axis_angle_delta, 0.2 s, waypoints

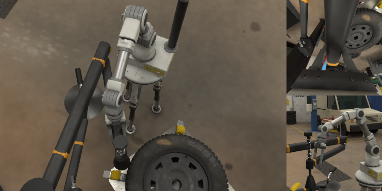R 582 87 1235, 29 19 -94, -55 83 0, 46. Camera 861 247 2378, -40 -10 -91, -37 93 6

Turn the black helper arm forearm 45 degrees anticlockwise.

position: -3.3 4.3 0.0; rotation: -0.02 0.06 1.00 7.5; gripper: 3.6
